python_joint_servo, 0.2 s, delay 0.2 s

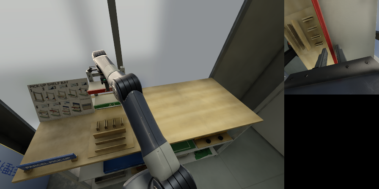R joints -13 61 25 0 93 109, 691 143 277, 1 0 -100, 99 -10 1, 27. Torso joints 578. Base. Camera 21 126 782, 70 -25 -67, -33 -94 0
arm.servo_j([-0.223, 1.067, 0.432, -0.003, 1.629, 1.894])
arm.gripper.move(0.027)
torso.move(0.578)
base.move(0.000, 0.000, 0.000)

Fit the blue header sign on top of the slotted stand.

arm.servo_j([-0.331, 1.013, 0.454, -0.155, 1.709, 1.786])
arm.gripper.move(0.067)
